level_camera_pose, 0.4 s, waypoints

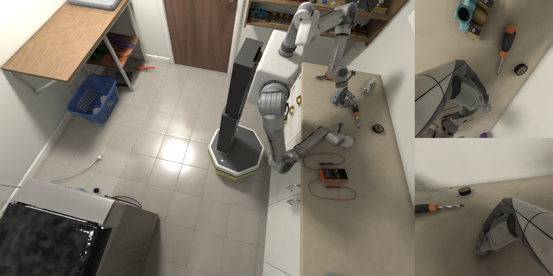R 899 1086 551, 29 74 61, 90 0 -43, 4, tips 17 36 122, 19 66 124, 7 47 80, -11 43 71. L 937 951 696, 51 0 -86, 0 -100 0, 0, tips 18 -42 122, 19 -60 123, 7 -47 75, -11 -44 67. Base. Camera 1090, 1 90 44, 100 -1 0
R725771388529574561590500457004t500500500i500500500m500500500r500500500 L734738424551500414500400500000t500500500i500500500m500500500r500500500 B500500500

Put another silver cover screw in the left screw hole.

R725771388529574561590500457000t500503500i500496500r501500500 Lt500498499i500502499m500500501
